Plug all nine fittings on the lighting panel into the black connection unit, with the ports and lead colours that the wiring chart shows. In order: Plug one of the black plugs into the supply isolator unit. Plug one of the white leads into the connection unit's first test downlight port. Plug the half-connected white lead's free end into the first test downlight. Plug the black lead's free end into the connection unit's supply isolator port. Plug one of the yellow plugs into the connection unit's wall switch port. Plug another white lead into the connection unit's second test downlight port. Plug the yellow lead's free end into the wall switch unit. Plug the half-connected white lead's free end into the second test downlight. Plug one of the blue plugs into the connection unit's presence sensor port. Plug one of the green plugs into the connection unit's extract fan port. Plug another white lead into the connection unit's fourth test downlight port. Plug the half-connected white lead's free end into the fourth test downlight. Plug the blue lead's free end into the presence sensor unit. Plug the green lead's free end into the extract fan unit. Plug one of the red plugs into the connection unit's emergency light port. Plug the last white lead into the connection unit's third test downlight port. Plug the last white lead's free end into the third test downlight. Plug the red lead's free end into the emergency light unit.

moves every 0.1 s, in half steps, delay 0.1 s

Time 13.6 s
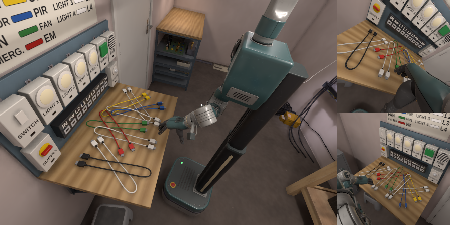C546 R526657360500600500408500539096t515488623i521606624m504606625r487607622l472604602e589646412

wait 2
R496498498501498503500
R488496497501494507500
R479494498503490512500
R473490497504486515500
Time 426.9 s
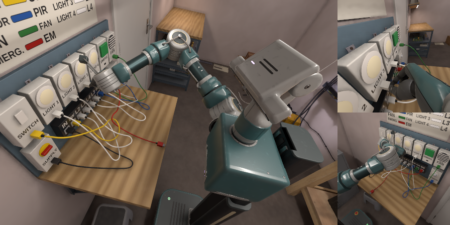C546 R428625400433572515521500598000t516545623i516558627m506543569r490541561l479540556e516571414

R497502503
R504502502
R503502499t500503499
hold
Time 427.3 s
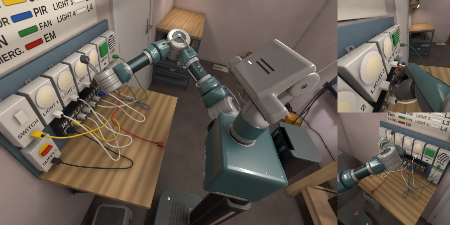C546 R428625401432572514520500598000t516544623i516556627m506543569r490541561l479540556e518571416

hold
hold
Rt500499500i501494498m500500501r500500501l500500501
Rt499490501i499504499m500500503r500500502l500500502
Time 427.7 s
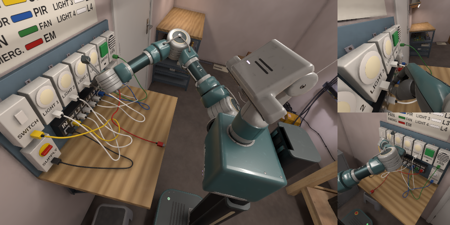C546 R428625401431571514519500598000t516543623i516555626m506543569r490541562l479540556e518571417

Rt499484501i499512499m500500505r500499503l500499504
Rt499483501i499513499m500500502r500499503l501499503
Rt500490500i499513499m500500502r500500502l500500502
Ri499505500r500500502
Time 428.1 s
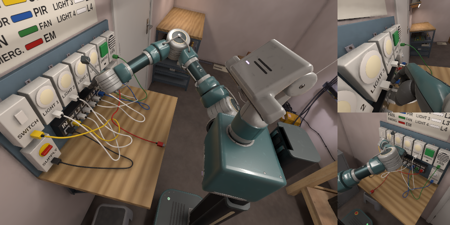C546 R428626401431572513519500598015t515526624i515568625m506543573r490540565l479539559e519571417

Rt500499500r500500501
hold
Ri500499500l501500500
R503498497
R515490496i500499500
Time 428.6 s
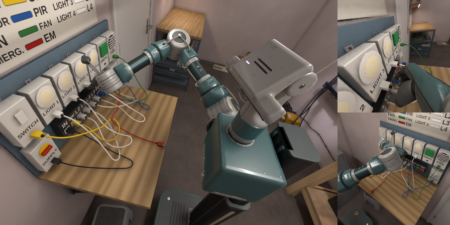C546 R428625401431571513519500598017t515525624i515570625m506543574r490540566l479539560e519571417

R529480493500502500500
R556472492500510500500i500499500e523480508
R581470494501522498500e525476507
R608480503499546497500e513482499
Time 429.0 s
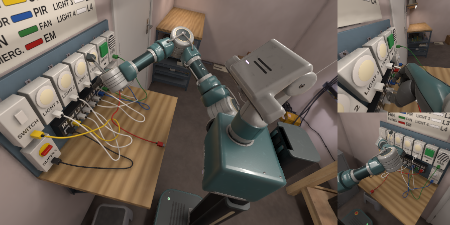C546 R438621400433572518526500597016t515525624i515569625m506543574r490540566l479539560e523567418

R622496510500570496500e499480487
R626508511500584496500e489462465
R623516508498592495500e488448453
R615522502497596497500e484460456
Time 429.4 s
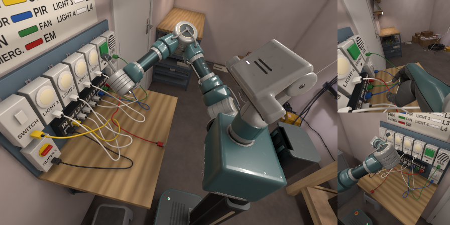C546 R464621404453573549572500569016t515525624i515569625m506543574r490540566l479539560e523560413

R604530497499596497500e479482467
R593538492499594497500e478500480
R585542489497594497500e484516497
R582544488496596498500e495528517
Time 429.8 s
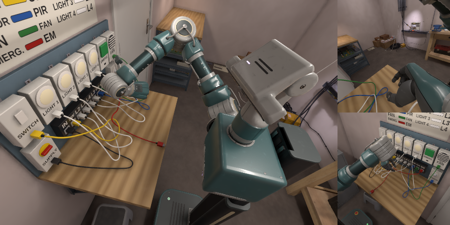C546 R485628403493574567599499511016t515525624i515569625m506543574r490540566l479539560e519558409

R580546487498596499500e509540539
R580548487498596499500e523544553
R577552483497594501500e539554567
R572562475499594502500e554580582
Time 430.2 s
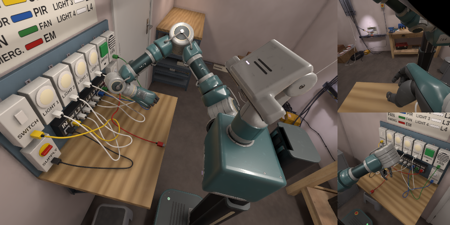C546 R502638400535575556585499447016t515525624i515569625m506543574r490540566l479539560e524567418

R566574463500594500500e568608590
R556584450498594499500e577622584
R547592437500594500500e585620570
R534596427500588500500e581608550
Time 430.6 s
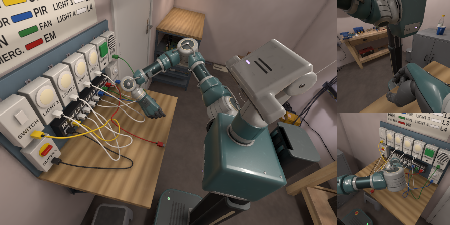C546 R515655390562574524536500407016t515525624i515569625m506543574r490540566l479539560e539589435

R520592424499582502500e569590532
R501582422499570502500e546564520
R487570425499558502500e518538508
R481552439499540502500
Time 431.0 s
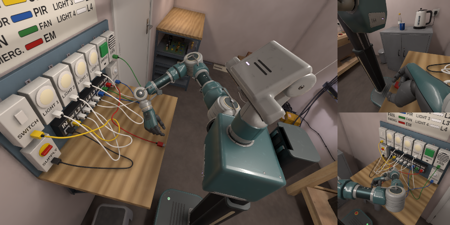C546 R516672373566574491487500401016t515525624i515569625m506543574r490540566l479539560e547602439

R483536458501526503500
R490516478
R498506490
hold
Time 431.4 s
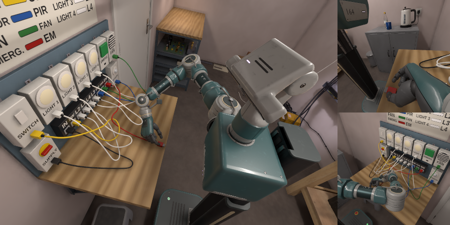C546 R514676368565575484476500403016t515525624i515569625m506543574r490540566l479539560e546604438

hold
R501506498
R500514500497500501500
R500524500
R500528500
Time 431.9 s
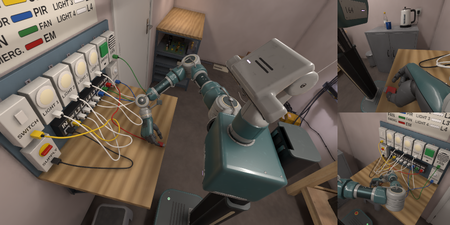C546 R514678368564575483476499403016t515525624i515569625m506543574r490540566l479539560e545605438

R501526498
R501518498
R501508498
hold
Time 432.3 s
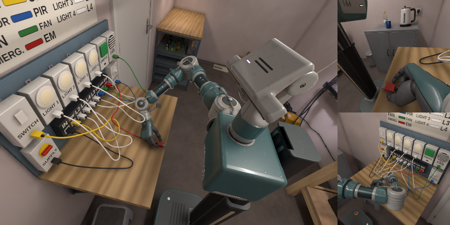C546 R513683368564575483476499403016t515525624i515569625m506543574r490540566l479539560e544607438

hold
R502500496t500503500i500498500
R503500499t500505500i500495500
R503488503
R503474512500498500500t500504500i500495500
